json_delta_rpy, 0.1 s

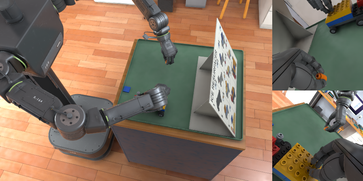R 589 -37 91, 0 1 -100, 2 100 1, 8, tips 12 29 104, 20 50 105, 6 49 105, -8 33 55, -18 33 50. L 587 189 67, 0 0 -100, -67 74 0, 9, tips 13 -27 104, 20 -48 105, 5 -49 105, -8 -35 47, -18 -35 43. Base. Camera 691 -512 958, -21 48 -85, 97 24 -10

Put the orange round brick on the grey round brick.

{"right": {"grip": 0.11}, "left": {"position": {"x": -8.0, "y": -16.1, "z": 12.1}, "rotation": {"roll": 0.0, "pitch": 0.0, "yaw": 2.0}, "grip": 0.00, "thumb": {"thumb_x": -0.2, "thumb_y": -1.6, "thumb_z": -0.5}}}
